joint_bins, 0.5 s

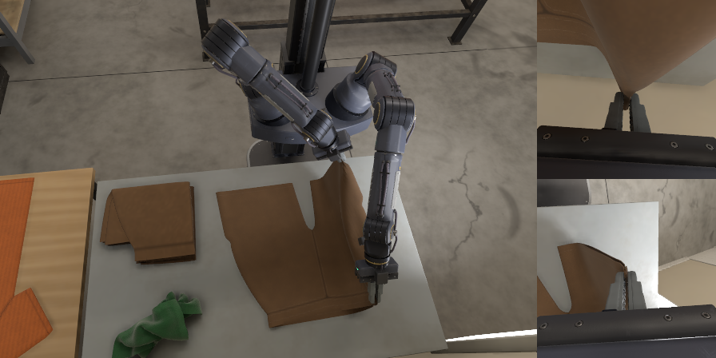R joints -2 25 33 117 -8 37 38, 350 34 1012, -1 50 -87, 0 87 50, 4. L joints -23 69 -23 59 -29 17 39, 772 70 913, 71 0 -71, 0 100 0, 8. Torso joints 524. Base. Camera 885 -304 1998, -44 9 -89, 12 99 4

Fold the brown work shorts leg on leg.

129 128 128 128 129 128 127 2 127 128 128 128 128 128 128 10 128 128 111 128
